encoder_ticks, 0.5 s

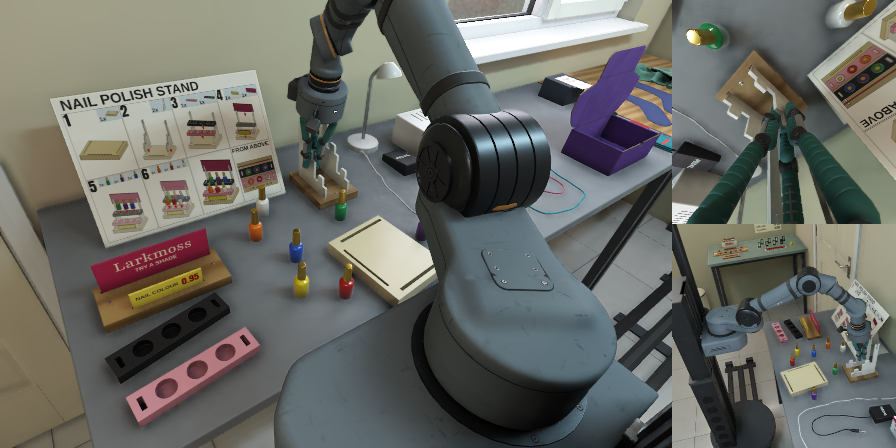R joints 32 -18 55 78 -7 43 -28, 680 -193 78, 17 0 -99, 0 100 0, 11. Torso joints 790. Base. Camera -16 258 582, 61 -47 -64, -56 -82 8
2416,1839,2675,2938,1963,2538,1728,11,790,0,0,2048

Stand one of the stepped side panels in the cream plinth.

2416,1839,2619,2953,1947,2586,1717,0,790,0,0,2048
